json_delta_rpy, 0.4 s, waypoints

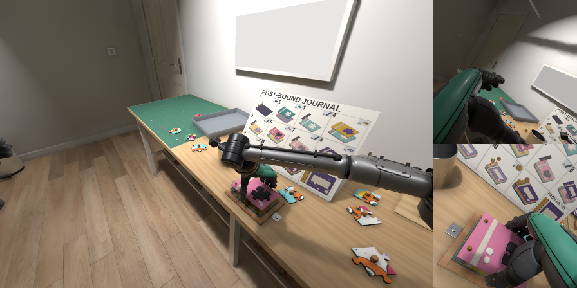R 604 -42 45, -1 1 -100, 72 -69 -2, 84, tips 15 -1 125, 21 99 126, 4 97 125, -13 98 122, -27 94 108. L 364 393 286, 69 -71 -14, -69 -60 -41, 96, tips 15 12 123, 21 -106 124, 4 -106 125, -13 -107 122, -28 -104 102. Base. Head 8 17. Camera 206 13 452, 85 13 -52, 13 -99 -3

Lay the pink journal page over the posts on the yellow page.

{"right": {"position": {"x": 0.5, "y": 0.1, "z": -10.9}, "grip": 0.72, "thumb": {"thumb_x": -1.0, "thumb_y": 23.0, "thumb_z": 0.1}, "index": {"index_x": -0.2, "index_y": -10.9, "index_z": 1.9}, "middle": {"middle_x": 0.2, "middle_y": -7.9, "middle_z": -0.1}, "ring": {"ring_x": 1.1, "ring_y": -5.1, "ring_z": 0.6}, "little": {"little_x": -1.0, "little_y": 2.0, "little_z": -0.8}}, "left": {"position": {"x": -0.1, "y": 0.0, "z": 0.0}}, "base": {"forward": 0.1, "left": 0.0, "turn_left": 0.0}}
